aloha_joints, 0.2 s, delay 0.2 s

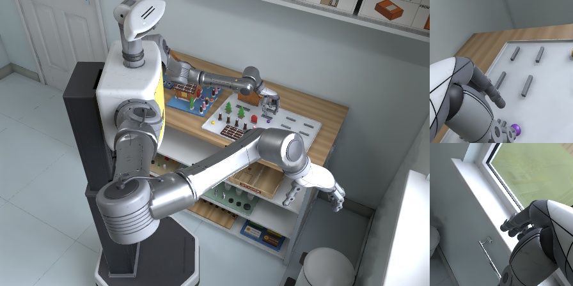R joints 78 108 -66 128 86 -61 46, 543 -443 496, 0 0 -100, 100 0 0, 104, tips 9 -10 133, 25 112 135, 7 113 135, -11 113 131. L joints 10 44 -16 96 32 -55 40, 623 442 65, 5 -20 -98, -97 -24 0, 18, tips 15 -27 134, 17 -75 136, 6 -47 80, -11 -43 71. Torso joints 842. Base. Camera 251 -1039 1265, 5 72 -69, 100 -3 4
[0.167, 0.771, -0.282, 1.675, 0.564, -0.963, 0.703, 0.17, 0.015, -0.027, 0.134, 0.017, -0.075, 0.136, 0.006, -0.047, 0.080, -0.011, -0.043, 0.071, 1.366, 1.882, -1.148, 2.229, 1.498, -1.066, 0.798, 1.00, 0.009, -0.010, 0.133, 0.025, 0.112, 0.135, 0.007, 0.113, 0.135, -0.011, 0.113, 0.131, 0.842, 0.000, 0.000, 0.000]

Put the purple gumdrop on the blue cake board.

[0.162, 0.742, -0.297, 1.620, 0.543, -0.908, 0.682, 0.16, 0.015, -0.027, 0.134, 0.017, -0.074, 0.136, 0.006, -0.047, 0.080, -0.011, -0.043, 0.071, 1.366, 1.881, -1.148, 2.228, 1.498, -1.067, 0.797, 1.00, 0.009, -0.010, 0.133, 0.025, 0.112, 0.135, 0.007, 0.113, 0.135, -0.011, 0.113, 0.131, 0.842, 0.000, 0.000, 0.000]
